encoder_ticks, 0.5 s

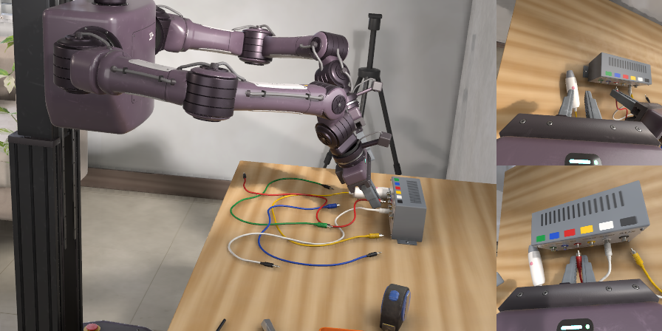R joints 89 19 -98 70 -50 -11 -41, 686 -19 46, 48 25 -84, 6 -96 -26, 9. L joints 77 35 -70 84 -68 -24 -45, 660 116 104, 51 -20 -84, 6 -96 26, 20. Torso joints 642. Base. Camera 679 -1648 683, -16 93 -34, 98 19 5
3055,2268,928,2844,1478,1920,1578,9,2927,2450,1249,3005,1269,1771,1537,20,642,0,0,2048

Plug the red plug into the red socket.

3054,2247,926,2798,1484,1938,1559,0,2927,2450,1249,3005,1269,1771,1537,20,642,0,0,2048
